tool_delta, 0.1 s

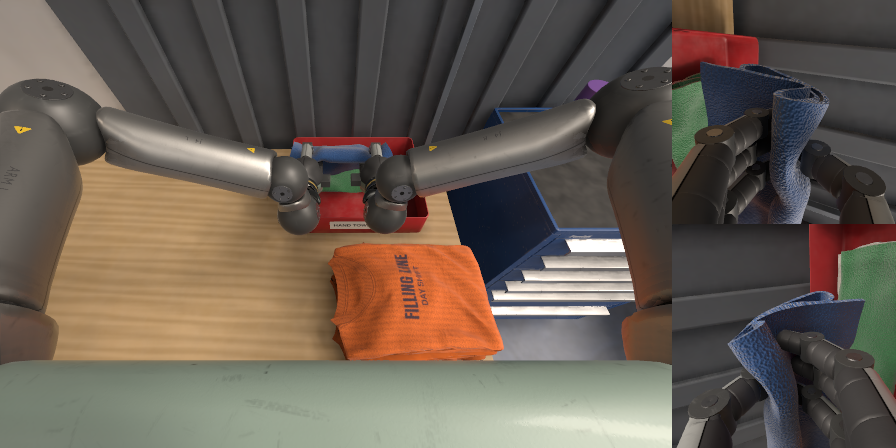R 90 479 505, 1 31 95, 0 95 -31, 6, tips 0 -11 147, 23 4 146, 0 13 147, -23 4 147. L -64 480 503, 1 31 95, 0 -95 31, 7, tips 0 13 146, 23 -3 146, 0 -12 147, -23 -3 146. Base. Head 0 57. Camera 1507, 0 84 54, 100 0 0

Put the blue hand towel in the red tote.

R510496521497499500494t500520490i500494497m500490496r500493497 L492504520504501500493t500483492i500506498m500509497r500507497 B500500500
